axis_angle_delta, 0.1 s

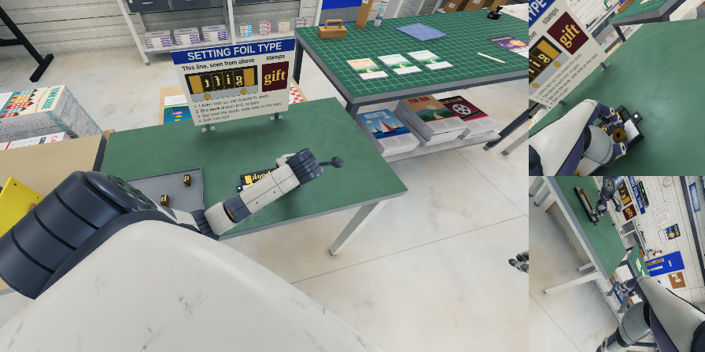R 469 -340 209, 41 -12 -91, 48 87 10, 96, tips 15 -12 123, 21 106 124, 4 106 125, -13 107 122, -28 104 102. L 511 228 50, 0 0 -100, -69 -72 0, 18, tips 16 -30 124, 25 -63 126, 6 -64 125, -10 -40 62, -21 -40 56. Base. Head 37 54. Camera 109 44 649, 47 36 -81, 60 -80 0

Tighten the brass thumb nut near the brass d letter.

right position: 0.0 0.0 0.0; thumb: 0.0 0.0 0.0; index: 0.0 0.0 0.0
left position: -0.1 0.1 0.0; rotation: 0.00 0.00 -1.00 20.0; gripper: 0.4; thumb: 0.1 -2.0 -0.6; index: -0.2 1.1 -0.3; middle: 0.0 0.9 -0.3; ring: 0.0 0.0 -0.3; little: 0.1 -0.1 -0.1
base: 0.0 0.0 0.0
head: 0.1 -0.2
